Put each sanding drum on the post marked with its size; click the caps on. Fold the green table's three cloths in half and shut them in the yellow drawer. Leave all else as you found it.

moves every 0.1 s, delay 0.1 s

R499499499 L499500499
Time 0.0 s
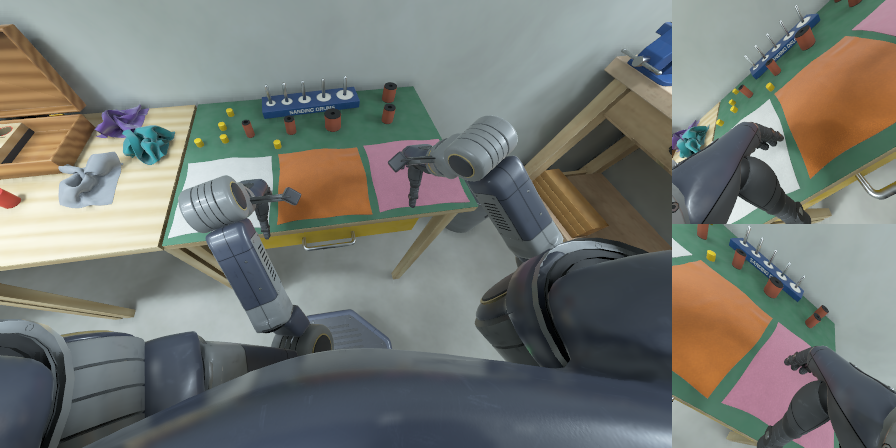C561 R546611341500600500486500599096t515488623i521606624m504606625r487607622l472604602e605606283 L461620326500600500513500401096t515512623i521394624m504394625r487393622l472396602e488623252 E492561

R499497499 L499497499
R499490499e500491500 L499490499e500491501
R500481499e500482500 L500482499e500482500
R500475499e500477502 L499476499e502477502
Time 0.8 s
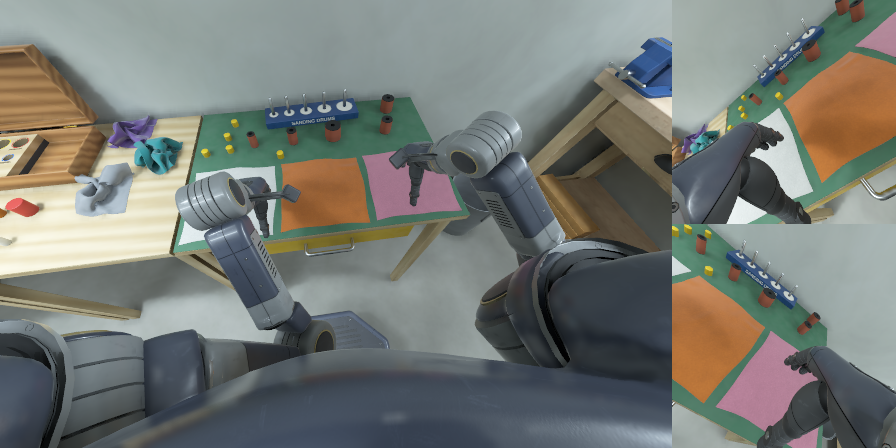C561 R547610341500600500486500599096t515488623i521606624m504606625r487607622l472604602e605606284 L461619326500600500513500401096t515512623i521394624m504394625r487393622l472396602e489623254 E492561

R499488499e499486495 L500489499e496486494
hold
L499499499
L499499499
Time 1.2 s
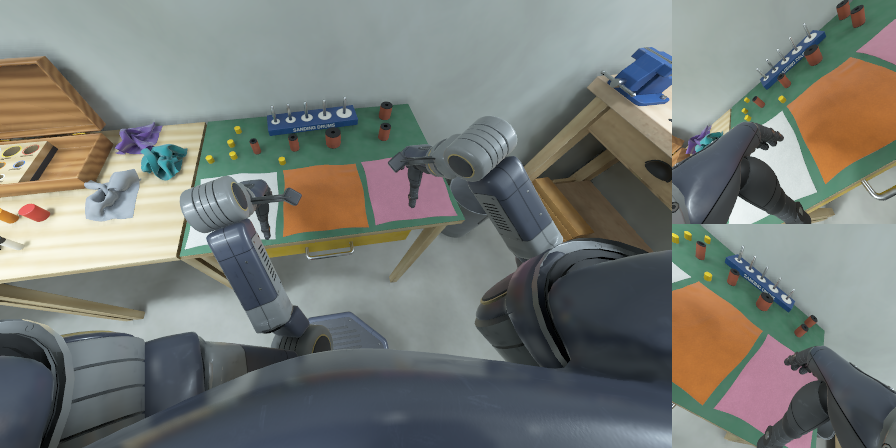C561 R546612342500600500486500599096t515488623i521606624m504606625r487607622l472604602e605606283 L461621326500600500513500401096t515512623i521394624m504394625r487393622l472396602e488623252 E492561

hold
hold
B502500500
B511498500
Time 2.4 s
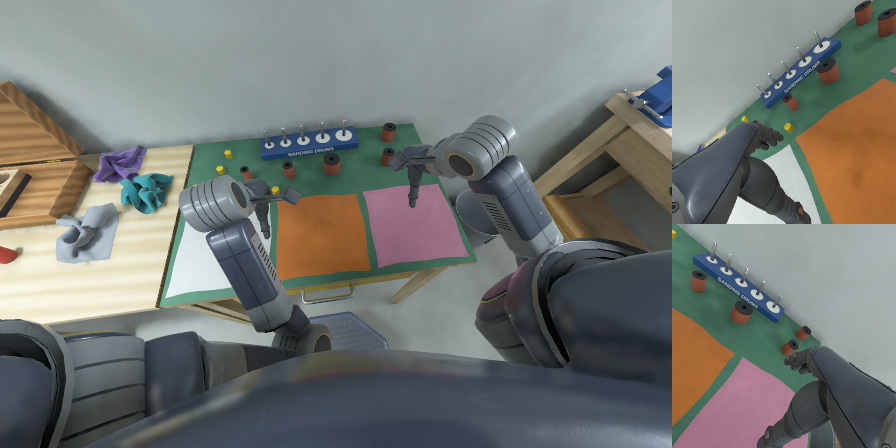C561 R546612341500600500486500599096t515488623i521606624m504606625r487607622l472604602e605606280 L461620326500600500513500401096t515512623i521394624m504394625r487393622l472396602e488623249 E492561

B527496500
B515498500
hold
hold
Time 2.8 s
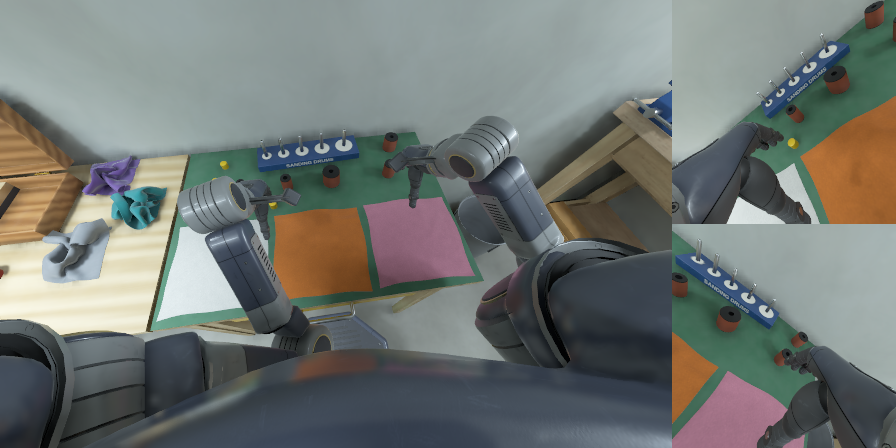C561 R546612340500600499486500599096t515488623i521606624m504606625r487607622l472604602e605606281 L461620325500600500513500401096t515512623i521394624m504394625r487393622l472396602e488623250 E492561

hold
hold
hold
hold
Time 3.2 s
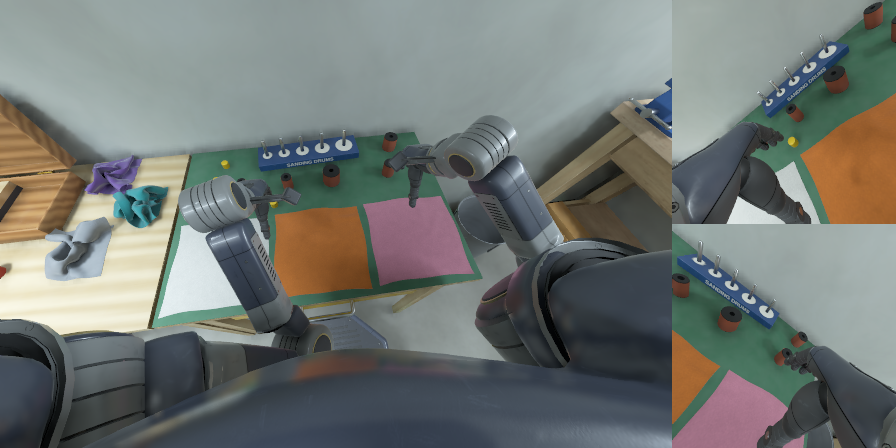C561 R547611342500600500486500599096t515488623i521606624m504606625r487607622l472604602e605606283 L461620326500600500513500401096t515512623i521394624m504394625r487393622l472396602e488623252 E492561

hold
hold
hold
hold
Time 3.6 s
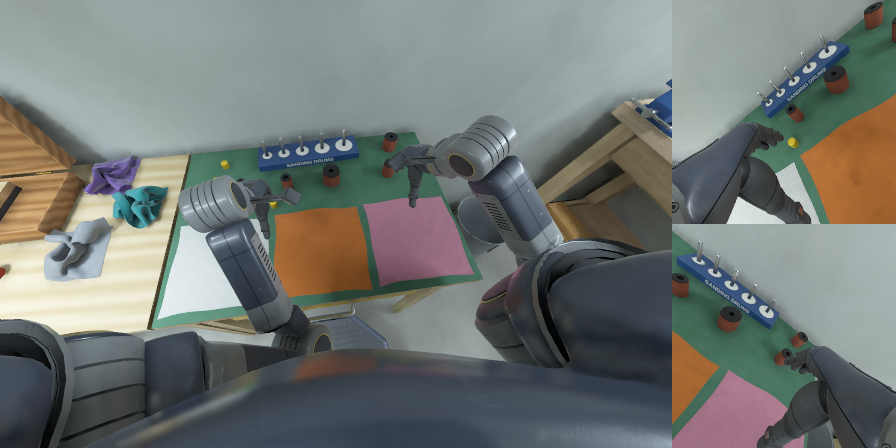C561 R546611341500600500486500599096t515488623i521606624m504606625r487607622l472604602e605606283 L461620326500600500513500401096t515512623i521394624m504394625r487393622l472396602e488623252 E492561

hold
Ri501500500r500492501l500499501
Ri502500500m501500500r500462496l502480507
Rm502500500r502437471l505448498
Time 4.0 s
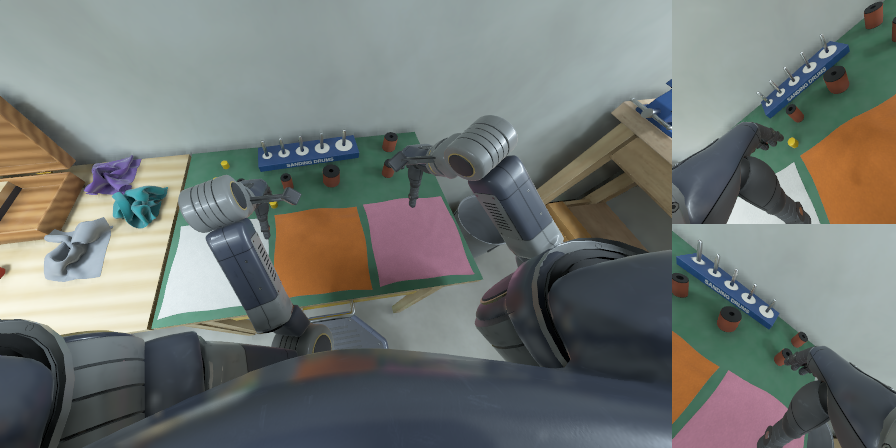C561 R547611341500600500486500599096t515488623i522605624m504606625r487601622l472603603e605606283 L461620326500600500513500401096t515512623i521394624m504394625r487393622l472396602e488623252 E492561

Ri502500500m502500500r502447450l507438471
Rr502474452l505459452
Rr501496473l502486462
Rl500500483
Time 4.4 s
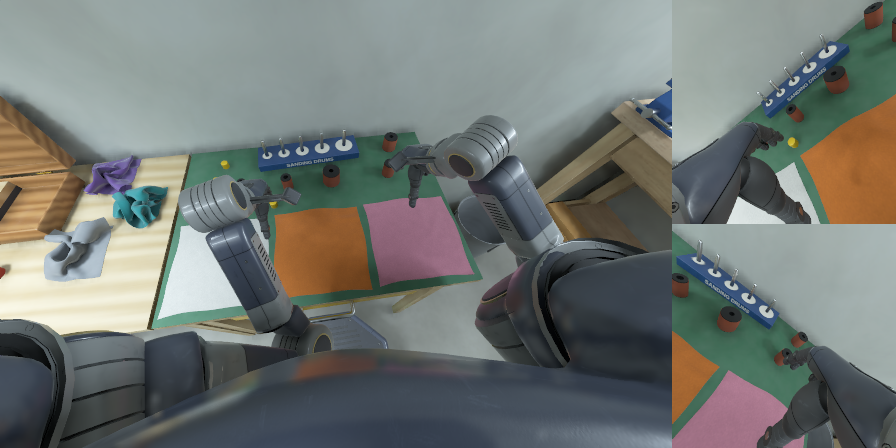C561 R546611341500600500486500599096t515488623i524605624m506606625r489540572l479538569e605606283 L461620326500600500513500401096t515512623i521394624m504394625r487393622l472396602e488623252 E492561

hold
R499500503t500508501i500489501m500492500r500500498l501501498
R499500509t500512501i500485501m500488500r500500499
R499501517t500512501i500487500m500488500
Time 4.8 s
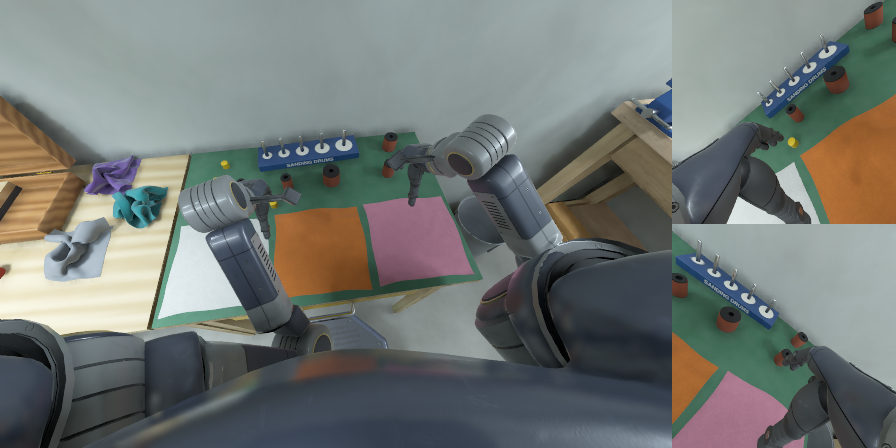C561 R546612343500600500486500599093t515492624i524598626m506602625r490540566l479539561e605606284 L461620326500600500513500401096t515512623i521394624m504394625r487393622l472396602e488623252 E492561

R500502525t500507500i500496500m500489500l500500499
R500503531t500506500i500497500m500495500
R499503535t500502500i500499500m501500500
R499503538t500508501i500494500m500498500r500500499l500500499e496489518
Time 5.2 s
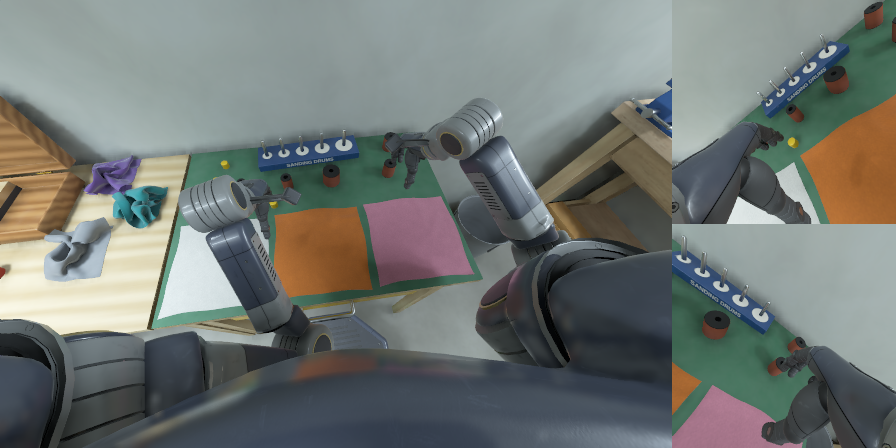C561 R547613355500600499486501599072t515503624i524589625m506590625r490540566l479539560e603604288 L461620326500600500513500401096t515512623i521394624m504394625r487393622l472396602e488623252 E492561

R500503538t500501500i500499500m500499500r500499500l501500500e496488518
R500505536t500507500i500497500m500496500r500500499l500500499
R499510533t500499500i500502500m500499500r500500501l500500501
R498514527
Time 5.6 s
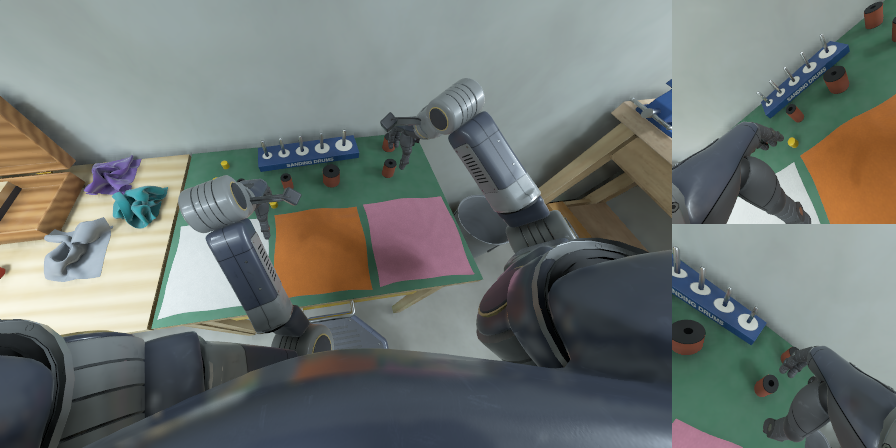C561 R547615372500600499486501599065t515508625i524586625m506588625r490540566l479539559e601600296 L461620326500600500513500401096t515512623i521394624m504394625r487393622l472396602e488623252 E492561

R498518519t500497500
R498519511
R498515507
R498509503
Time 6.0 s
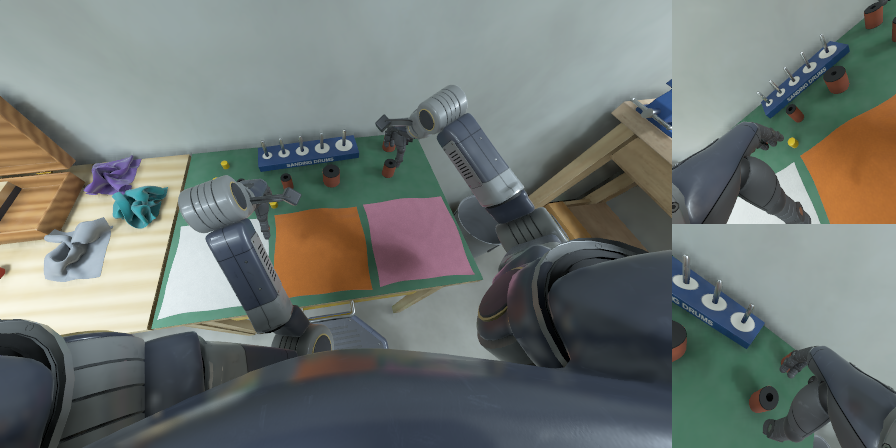C561 R547623380500600499486501599068t515506625i524588625m506588625r490540567l478539560e598601298 L461620326500600500513500401096t515512623i521394624m504394625r487393622l472396602e488623252 E492561

hold
R499500499
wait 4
R499498498
R498497498
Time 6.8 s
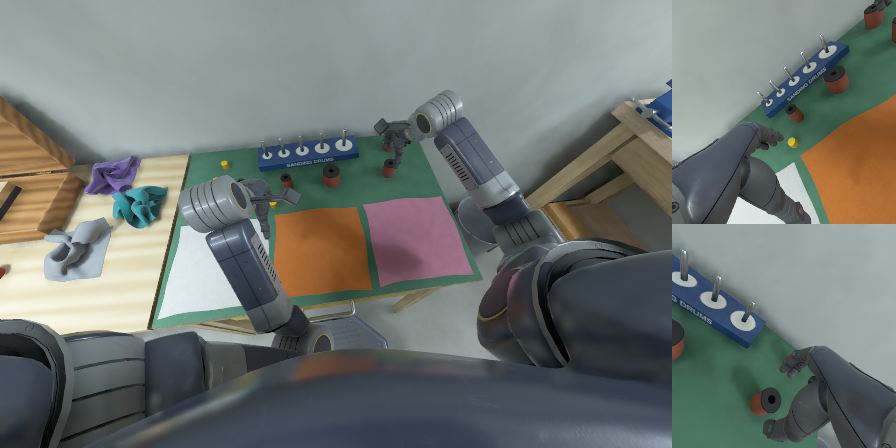C561 R546625381500600500486500599068t515505625i524588625m506588625r490540567l478539560e597602298 L461620326500600500513500401096t515512623i521394624m504394625r487393622l472396602e488623252 E492561

R499498499
hold
hold
R500511499t500503500i500496500m500496500e501503497
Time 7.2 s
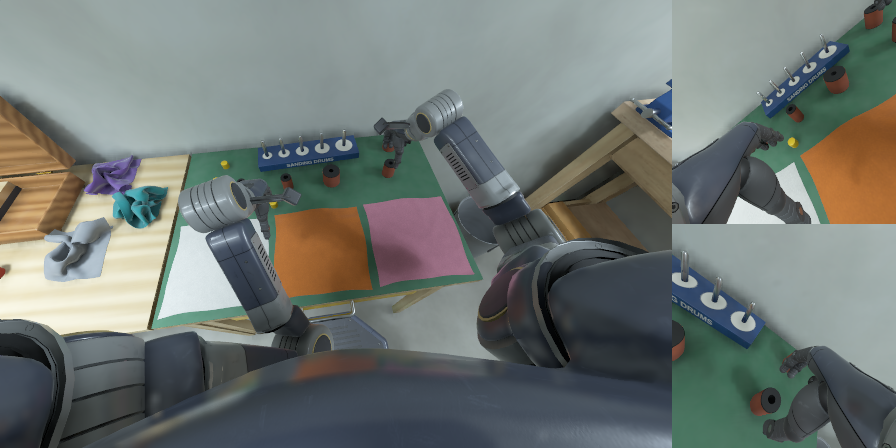C561 R546625380500600500486500599068t515505625i524588625m506588625r490540567l478539560e597602298 L461620326500600500513500401096t515512623i521394624m504394625r487393622l472396602e488623252 E492561

R501523500t500504500i500495500m500495500e500508493
R501525500e498510491
R501522500i500499500m500499500r500500499l500500499
R501513499t500510499i499495500m500495499r500500498l500500498
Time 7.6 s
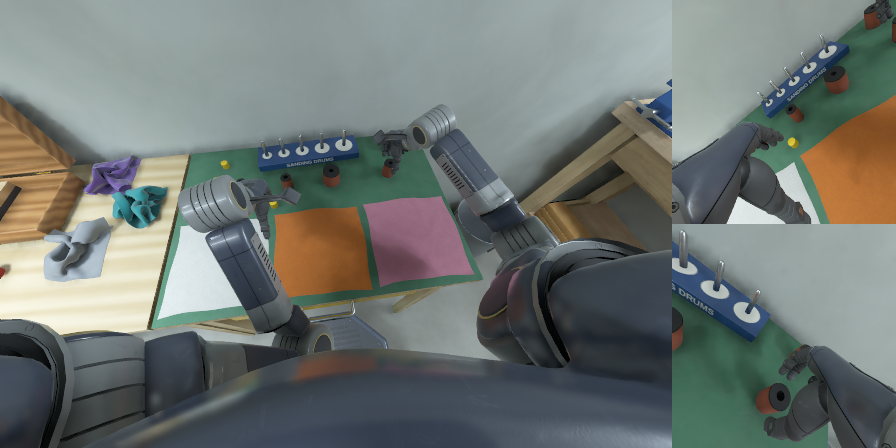C561 R547634381500600500486500599060t515509625i524583625m506584625r490540567l478539560e597605296 L461620326500600500513500401096t515512623i521394624m504394625r487393622l472396602e488623252 E492561

Rt500501500i500499500m500498500r500500499l501500500
Ri500501500m500501500
Rr500500501
Rt500504500i500495500m500496500
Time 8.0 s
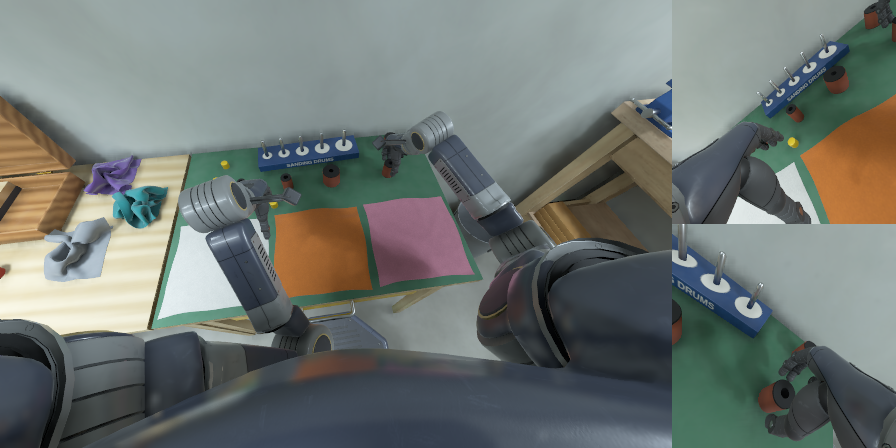C561 R547636381500600500486500599057t515511625i524583625m506583625r490540566l479539560e596606294 L461620326500600500513500401096t515512623i521394624m504394625r487393622l472396602e488623252 E492561

Ri500495500m500495500
Ri500495500m500495500
R499499499t500504500i500495500m500495500
Rt500504500i500495500m500495500
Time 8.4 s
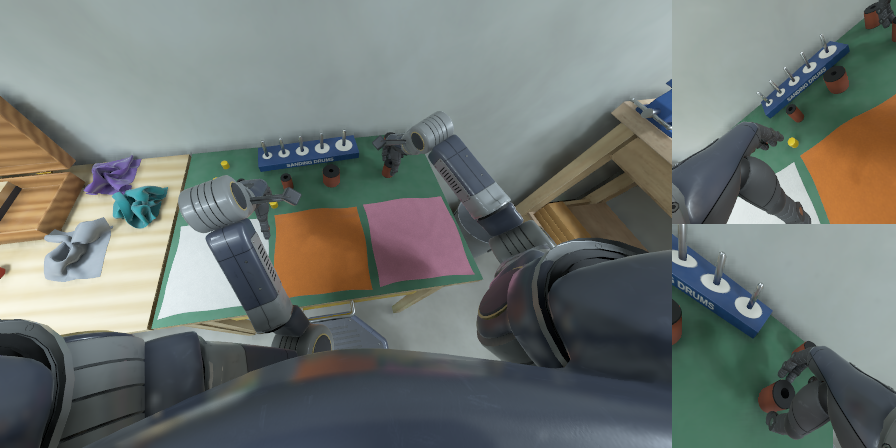C561 R547636381500600500486500599048t515515625i524578626m506578625r490540566l479539560e596606294 L461620326500600500513500401096t515512623i521394624m504394625r487393622l472396602e488623252 E492561

Rt500504500i500495500m500495500
Rt500504500i500495500m500495500
Rt500504500i500495500m500495500
Rt500505500i500494500m500495500
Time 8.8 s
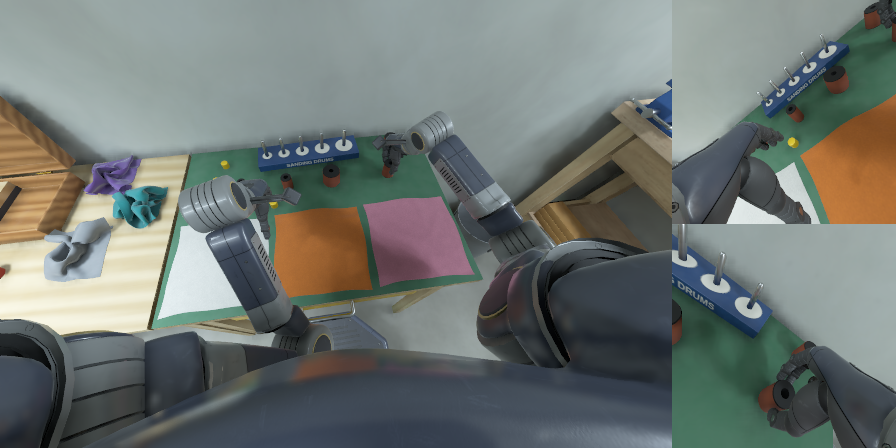C561 R547636381500600500486500599037t515520625i524571626m506571625r490540566l479539560e596606294 L461620326500600500513500401096t515512623i521394624m504394625r487393622l472396602e488623252 E492561

Rt500500499i500494500m500495500
Rt500504499i500498499m500498499
Rt501513497i499495498m500495498r500500498l500500498
Rt502523495i499493498m500493497r500500497l500500497
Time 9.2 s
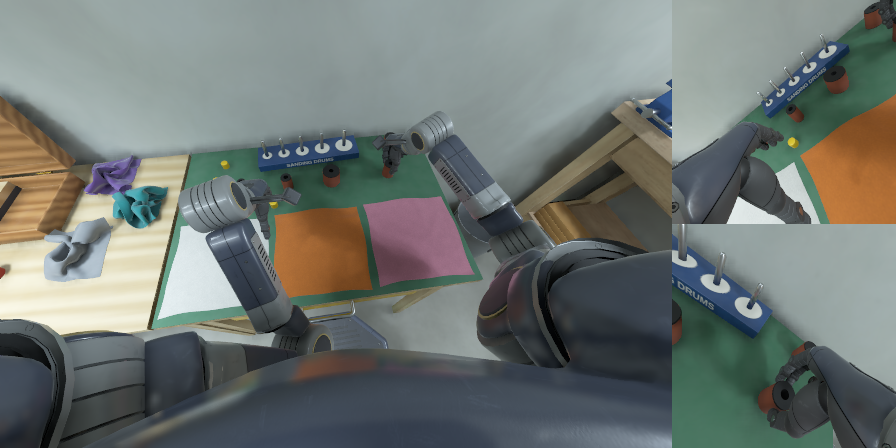C561 R547636381500600500486500599034t515520624i524568625m506568625r490540566l479539560e596606294 L461620326500600500513500401096t515512623i521394624m504394625r487393622l472396602e488623252 E492561

Rt502524495i499491498m500491497
Ri499490497m499490496r500500497l501500497
Ri498489497m499489496r500500497
Rt501520494l501501498
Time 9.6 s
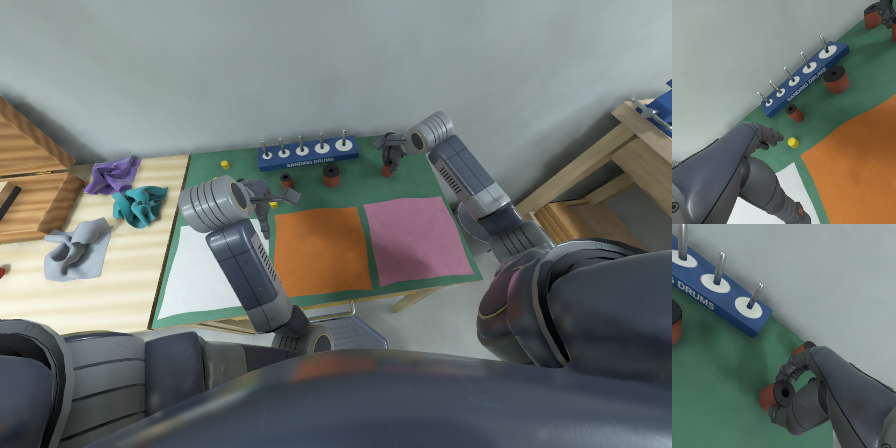C561 R547636381500600500486500599030t516524624i524568625m506569625r490540562l479539556e596606294 L461620326500600500513500401096t515512623i521394624m504394625r487393622l472396602e488623252 E492561

Rr500500497l500500498
hold
R499498499i499489497r500501497l500500498
R499491499
R499483499
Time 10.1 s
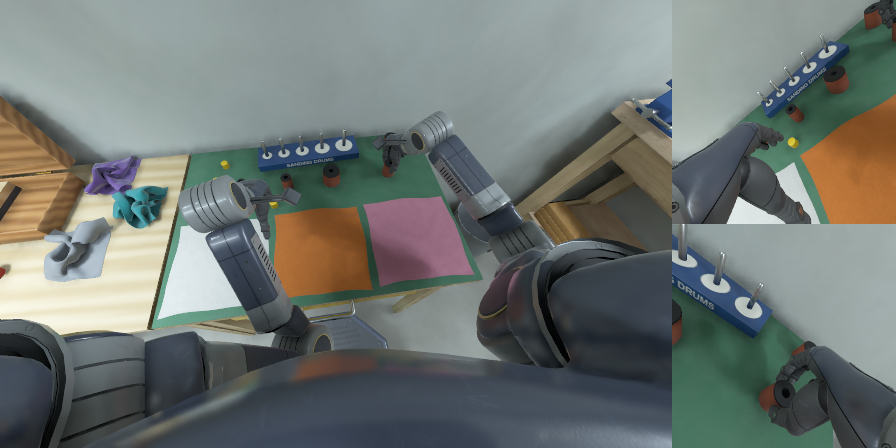C561 R547636381500600500486500599030t515524624i523568625m506568625r490540559l479539554e596606294 L461620326500600500513500401096t515512623i521394624m504394625r487393622l472396602e488623252 E492561

R499474499r499501498l500501499
R497468499
R492466501501500499500
R483469503501498499500r500502499l500501499e497480520
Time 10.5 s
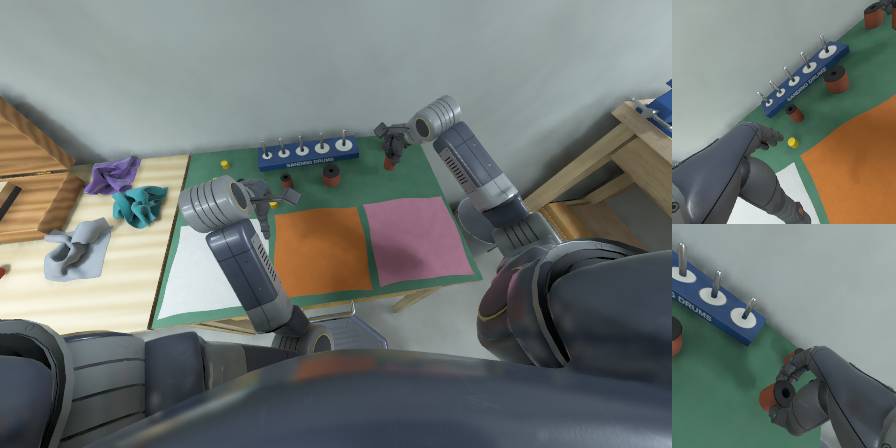C561 R547626381500600500486500599030t515524624i523568625m506568625r490541557l478540552e597602298 L461620326500600500513500401096t515512623i521394624m504394625r487393622l472396602e488623252 E492561

R472477506500496500500e491481524
R464483508500495500500e483484525
R460487509500495500500e479486525
R459488509500495500500e476486524
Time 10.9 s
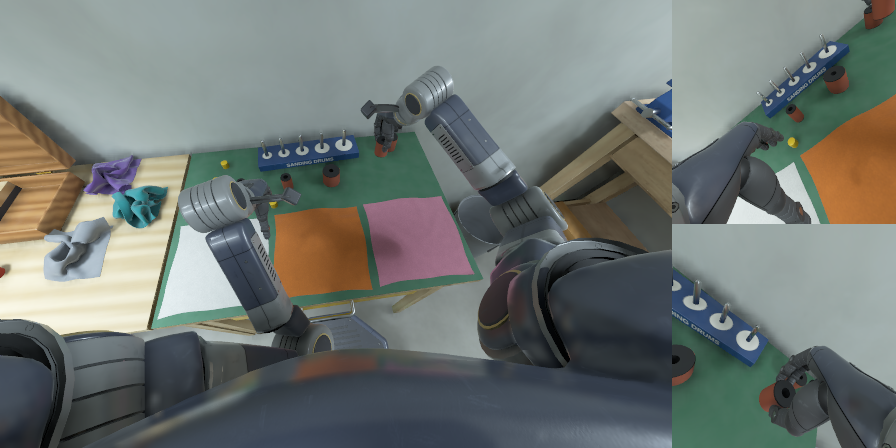C561 R536615384500600500481500598030t515524624i523568625m506568625r490543556l478541551e593594308 L461620326500600500513500401096t515512623i521394624m504394625r487393622l472396602e488623252 E492561

R459488509500494500500e475486522
R459487509501494500500e473485521
R459488509501495500500e472486519
R458490509500495501500e470486517
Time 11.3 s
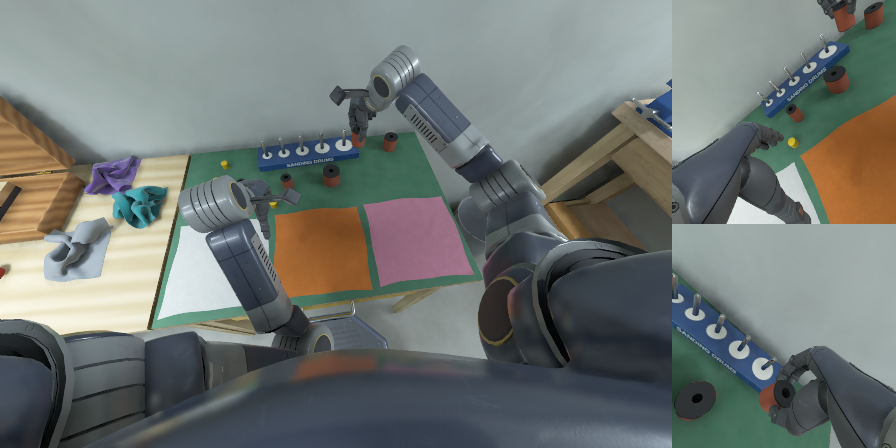C561 R518610389501600500473500596030t515524624i523568625m506568625r490543556l478541551e582588318 L461620326500600500513500401096t515512623i521394624m504394625r487393622l472396602e488623252 E492561

R458493510500494500500e469486515
R458495510501494500500e467487513
R458497510501494500500e465488511
R458498510501494500500e464488509
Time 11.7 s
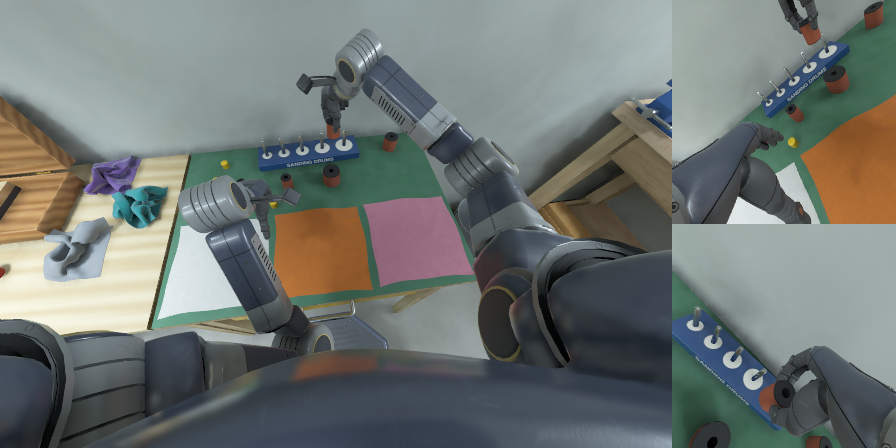C561 R500608393501600500465500594030t515524624i523568625m506568625r490543556l478541551e569582325 L461620326500600500513500401096t515512623i521394624m504394625r487393622l472396602e488623252 E492561

R458499510501494501500e463488507
R460499510500494501500
R468502508500496500500
R478506505501497500500
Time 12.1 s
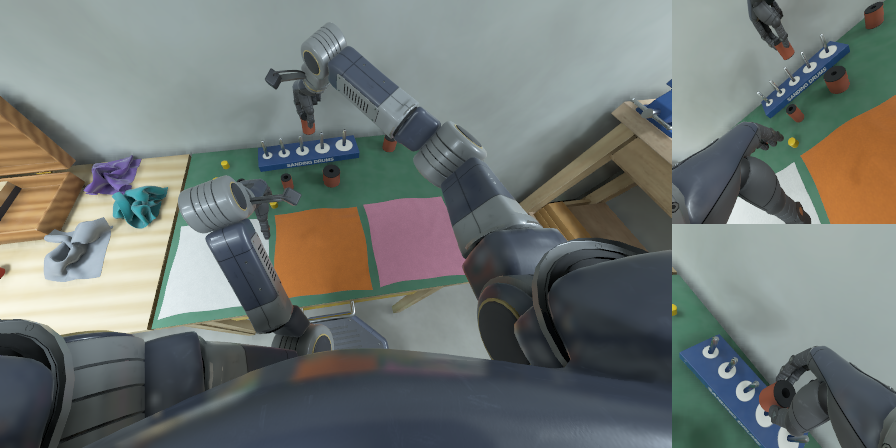C561 R481608399500600499456501590030t515524624i523568625m506568625r490543556l478541551e552576328 L461620326500600500513500401096t515512623i521394624m504394625r487393622l472396602e488623251 E492561

R489510502
R497512500
R501508499
R501502499
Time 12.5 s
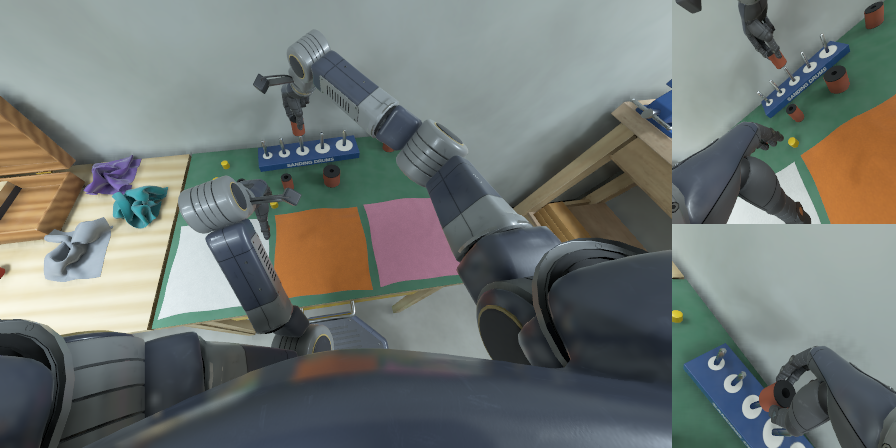C561 R475612400500600500454500589030t515524624i523568625m506568625r490543556l478541551e546576327 L461620326500600500513500401096t515512623i521394624m504394625r487393622l472396602e488623251 E492561

hold
hold
R500501498
R501503498
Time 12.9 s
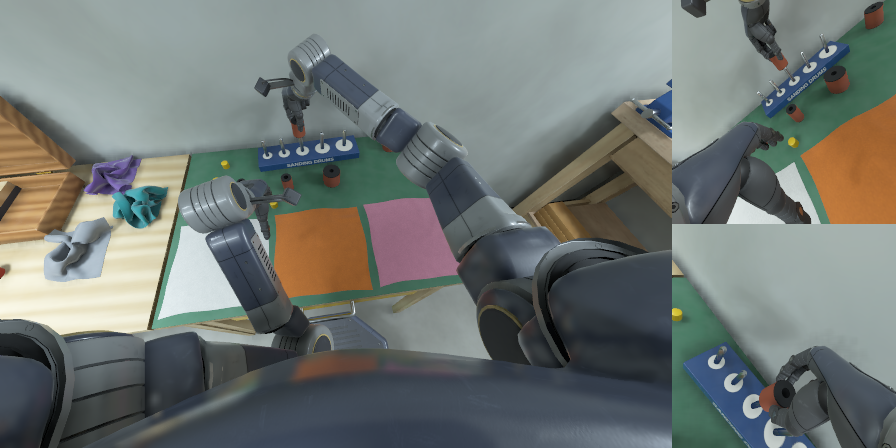C561 R475612400500600500454500589030t515524624i523568625m506568625r490543556l478541551e546577327 L461620326500600500513500401096t515512623i521394624m504394625r487393622l472396602e488623251 E492561

R501506498
R501508499
R501510499
R500511498
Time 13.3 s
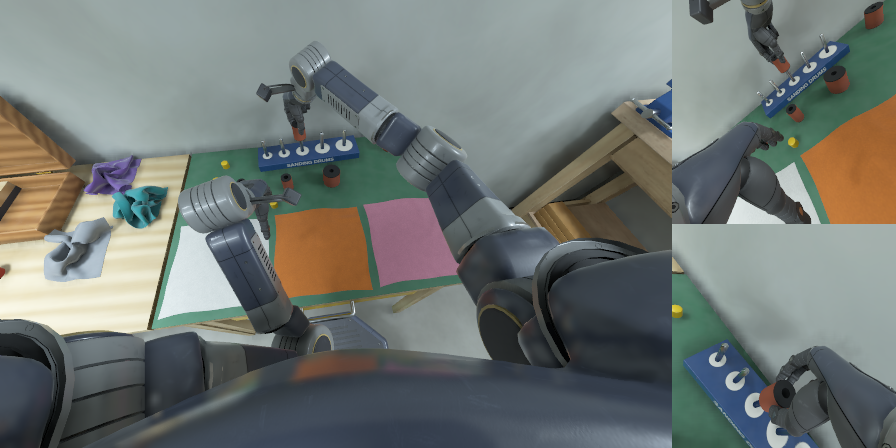C561 R475616400500600500454500589030t515523624i523568625m506568625r490543556l478541551e547578327 L461620326500600500513500401096t515512623i521394624m504394625r487393622l472396602e488623251 E492561

R500511498
R500511499
R501512499
R500511499
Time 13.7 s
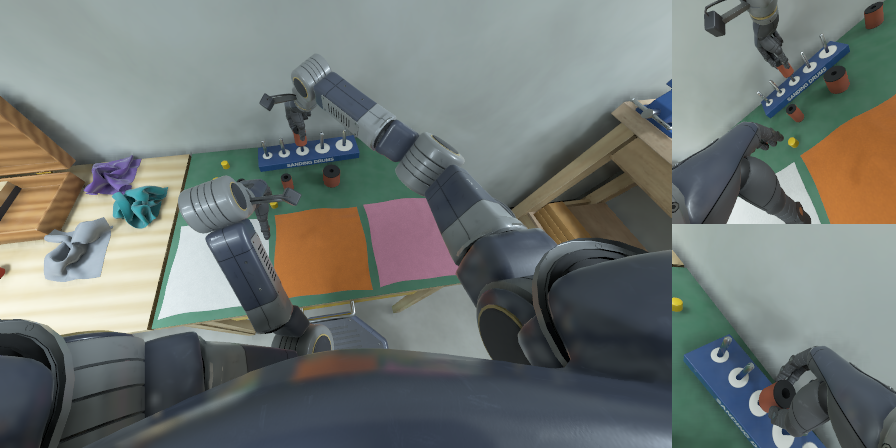C561 R475621400500600500454500589031t515523624i523568625m506568625r490543556l478541551e547581326 L461620326500600500513500401096t515512623i521394624m504394625r487393622l472396602e488623251 E492561

R500510499
R500511498
R500510498
R500507499
